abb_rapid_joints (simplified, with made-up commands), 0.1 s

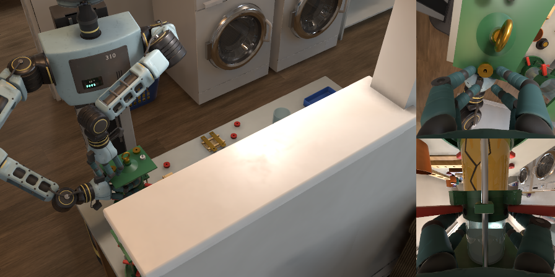R joints 80 49 -116 95 2 48 -33, 415 -36 155, -15 97 -21, -99 -15 0, 68, tips 19 -42 131, 19 43 131, -19 38 131, -19 -38 131. L joints 119 -8 -115 75 -53 73 98, 432 -101 241, 0 0 -100, 89 46 0, 33, tips 18 25 131, 19 -24 131, -19 -18 130, -19 18 130. Torso joints 712. Base. Camera 1429 -202 1343, -64 29 -71, 42 91 -2
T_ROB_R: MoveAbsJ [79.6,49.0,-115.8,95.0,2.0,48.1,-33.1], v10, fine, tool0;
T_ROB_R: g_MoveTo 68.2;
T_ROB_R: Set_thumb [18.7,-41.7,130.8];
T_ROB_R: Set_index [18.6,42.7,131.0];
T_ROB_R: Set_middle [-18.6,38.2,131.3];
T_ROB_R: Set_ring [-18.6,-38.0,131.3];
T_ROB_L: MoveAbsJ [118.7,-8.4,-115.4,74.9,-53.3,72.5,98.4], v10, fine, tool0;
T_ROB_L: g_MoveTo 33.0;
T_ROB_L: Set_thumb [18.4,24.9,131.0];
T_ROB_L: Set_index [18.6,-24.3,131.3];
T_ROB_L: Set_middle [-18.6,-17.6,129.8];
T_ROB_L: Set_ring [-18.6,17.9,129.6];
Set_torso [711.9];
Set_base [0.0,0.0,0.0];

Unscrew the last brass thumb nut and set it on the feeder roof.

T_ROB_R: MoveAbsJ [79.4,49.1,-115.7,94.9,2.1,48.4,-33.2], v10, fine, tool0;
T_ROB_R: g_MoveTo 53.3;
T_ROB_R: Set_thumb [17.7,-7.6,124.6];
T_ROB_R: Set_index [21.6,-6.1,113.3];
T_ROB_R: Set_middle [-15.6,-7.7,112.9];
T_ROB_R: Set_ring [-15.6,8.0,114.4];
T_ROB_L: MoveAbsJ [115.8,-6.5,-110.5,77.6,-59.1,74.9,66.3], v200, fine, tool0;
T_ROB_L: g_MoveTo 31.6;
T_ROB_L: Set_thumb [18.4,23.6,131.0];
T_ROB_L: Set_index [18.6,-24.8,131.2];
T_ROB_L: Set_middle [-18.6,-23.1,131.2];
T_ROB_L: Set_ring [-18.6,23.2,131.1];
Set_base [-0.2,-0.1,0.0];
